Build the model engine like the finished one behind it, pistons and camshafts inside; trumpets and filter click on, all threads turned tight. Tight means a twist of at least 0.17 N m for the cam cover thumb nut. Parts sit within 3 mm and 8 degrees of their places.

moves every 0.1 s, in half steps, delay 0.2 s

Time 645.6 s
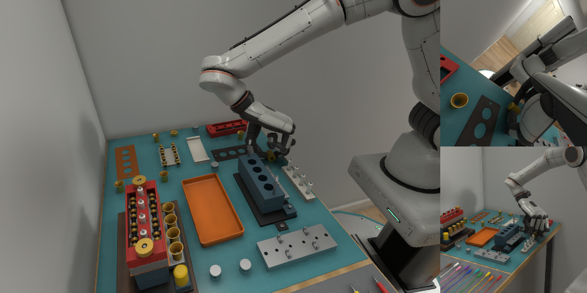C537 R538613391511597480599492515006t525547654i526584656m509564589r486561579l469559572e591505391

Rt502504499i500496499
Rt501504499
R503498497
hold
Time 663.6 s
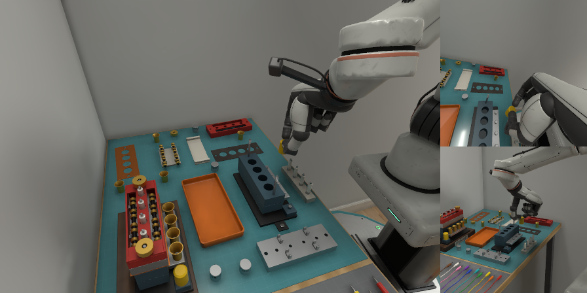C537 R541584363483598503509499600005t525547655i525582657m510564589r486561579l469559573e634489383

R507552430497472500500
R494552451496480498500
R485548469496490498500
R482538481
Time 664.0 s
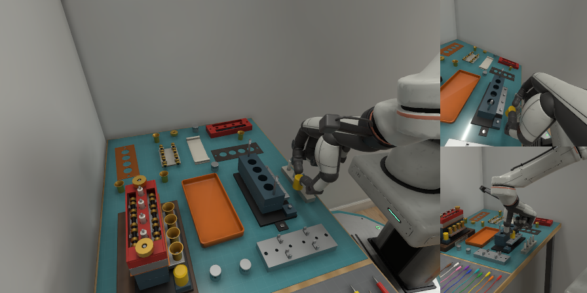C537 R543595347483599499487498599005t525547655i525582657m510564589r486561579l469559573e632489379

R486520493497500500500
hold
hold
Rt501505498i501496498
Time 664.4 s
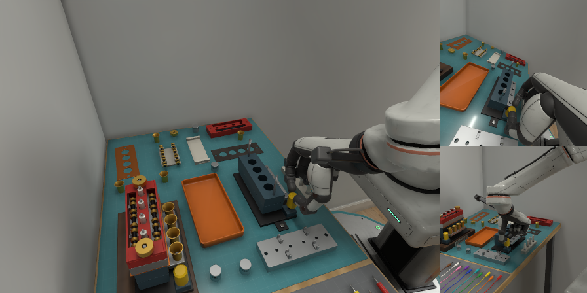C537 R541601344484599498485499599005t525547655i525582657m510564589r486561579l469559573e628490375

Rt500503499i500497499m500500501r500499501l501500501
Rm500499503r500499503l501499502
Rm500499504r500499503l501499503
R498498501r500499503
hold
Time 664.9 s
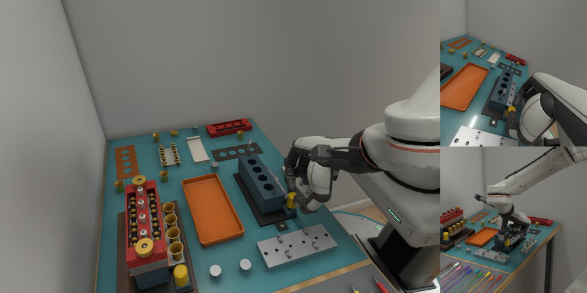C537 R541601344484599498485500599005t524547655i525582657m510563591r486560582l469558574e629490376

R500500503m500500502l501500501
hold
hold
R500500503
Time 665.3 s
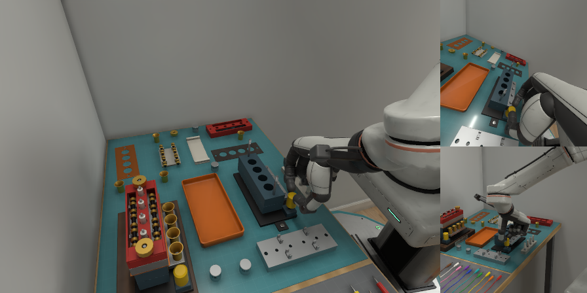C537 R540601344484599498485500599005t524547655i525582657m510563594r486559584l470558576e628490376

R498504504
hold
hold
hold
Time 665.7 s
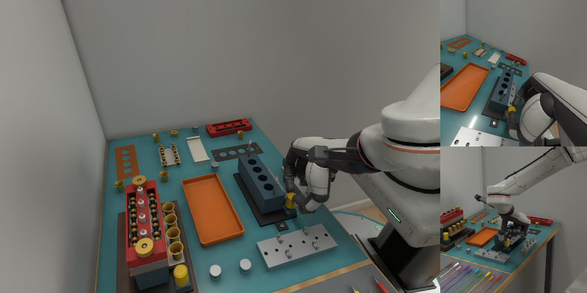C537 R540601344484599498486500599005t524547655i525582657m510563595r486559584l470558576e628490375

R501498502501500502500
R503498500504500502500
R503502500504500502500
R500506500
R501510502
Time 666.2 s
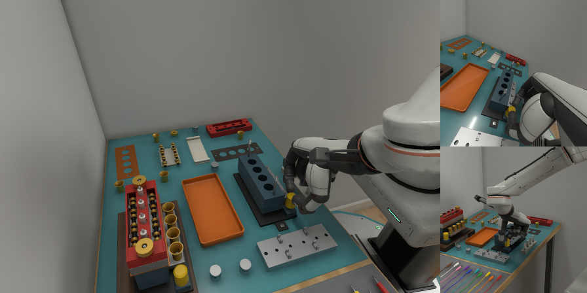C537 R540601344483599500485498599005t524547655i525582657m510563595r486559584l470558576e628490375

R501510502
R501510502
R501508502
R501498502
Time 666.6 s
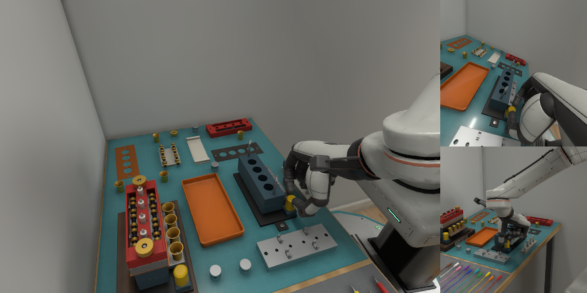C537 R540604344482598500486497599005t524547655i525582657m510563595r486559584l470558576e627491374

Rt501504498m500500499r499500499
Rm500500498l500500499
Rt501505498i501496498r500501498
hold
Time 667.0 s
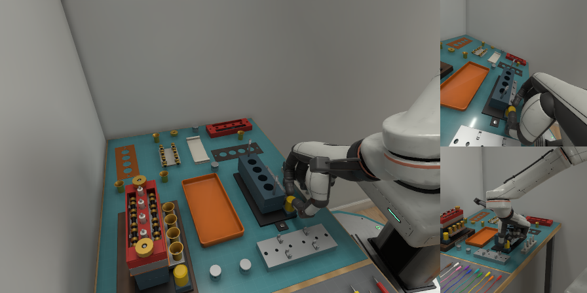C537 R540604344483598500486497599005t524547655i525582657m510563594r486559584l470558576e627491374

hold
Ri501495498
R500504503t501508497i501492497
R500508503t501512495i502489495m500501499l500501499
